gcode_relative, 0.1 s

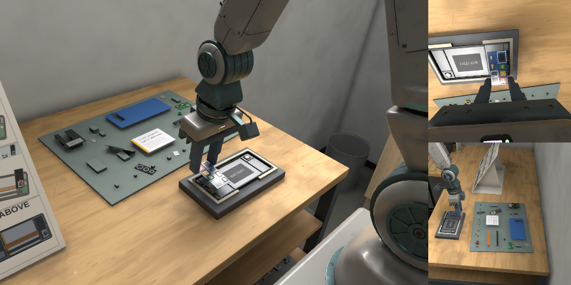R 433 3 58, 15 0 -99, -1 100 0, 35. Camera 33 378 479, 59 -58 -56, -67 -74 7

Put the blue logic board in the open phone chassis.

G91 G1 X-0.7 Y-1.0 Z-1.0 A0.0 B0.0 C0.0 S32.1
